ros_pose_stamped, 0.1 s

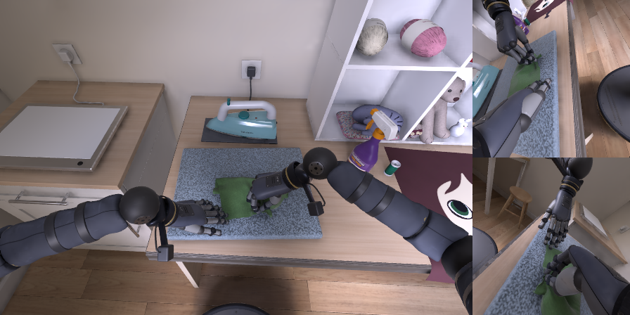R 428 -72 795, -1 6 -100, 5 100 6, 0, tips 16 45 122, 23 56 125, 5 55 125, -10 43 56, -22 41 51. L 357 120 771, -8 15 -98, -46 87 17, 29, tips 55 -104 74, 27 -143 97, 5 -154 102, -18 -145 97, -40 -123 85. Base. Head 0 50. Camera 127 0 1379, 64 0 -77, 0 -100 0
right_pose: {position: {x: 0.4281, y: -0.0718, z: 0.7951}, orientation: {x: -0.023, y: -0.999, z: -0.028, w: 0.006}}
right_gripper: {position: 0.0000}
right_thumb: {thumb_x: 0.0158, thumb_y: 0.0446, thumb_z: 0.1222}
right_index: {index_x: 0.0230, index_y: 0.0555, index_z: 0.1253}
right_middle: {middle_x: 0.0045, middle_y: 0.0548, middle_z: 0.1247}
right_ring: {ring_x: -0.0100, ring_y: 0.0429, ring_z: 0.0560}
right_little: {little_x: -0.0217, little_y: 0.0414, little_z: 0.0510}
left_pose: {position: {x: 0.3571, y: 0.1202, z: 0.7714}, orientation: {x: 0.242, y: -0.966, z: -0.084, w: 0.022}}
left_gripper: {position: 0.0294}
left_thumb: {thumb_x: 0.0554, thumb_y: -0.1040, thumb_z: 0.0742}
left_index: {index_x: 0.0269, index_y: -0.1433, index_z: 0.0966}
left_middle: {middle_x: 0.0046, middle_y: -0.1535, middle_z: 0.1016}
left_ring: {ring_x: -0.0178, ring_y: -0.1448, ring_z: 0.0972}
left_little: {little_x: -0.0400, little_y: -0.1225, little_z: 0.0851}
base: {forward: 0.0000, left: 0.0000, turn_left: 0.000}
head: {pan: 0.000, tilt: 0.874}

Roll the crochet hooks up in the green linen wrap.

right_pose: {position: {x: 0.4271, y: -0.0711, z: 0.7909}, orientation: {x: 0.007, y: -1.000, z: -0.021, w: 0.003}}
right_thumb: {thumb_x: 0.0178, thumb_y: 0.0627, thumb_z: 0.1139}
right_index: {index_x: 0.0212, index_y: 0.0443, index_z: 0.1210}
right_middle: {middle_x: 0.0049, middle_y: 0.0446, middle_z: 0.1195}
right_ring: {ring_x: -0.0102, ring_y: 0.0432, ring_z: 0.0558}
right_little: {little_x: -0.0211, little_y: 0.0406, little_z: 0.0517}
left_pose: {position: {x: 0.3563, y: 0.1242, z: 0.7713}, orientation: {x: 0.242, y: -0.966, z: -0.085, w: 0.022}}
left_thumb: {thumb_x: 0.0555, thumb_y: -0.1039, thumb_z: 0.0742}
left_index: {index_x: 0.0268, index_y: -0.1429, index_z: 0.0968}
left_middle: {middle_x: 0.0047, middle_y: -0.1532, middle_z: 0.1019}
left_ring: {ring_x: -0.0178, ring_y: -0.1447, ring_z: 0.0973}
left_little: {little_x: -0.0394, little_y: -0.1229, little_z: 0.0854}
base: {forward: -0.0001, left: 0.0000, turn_left: 0.000}
head: {pan: 0.000, tilt: 0.872}
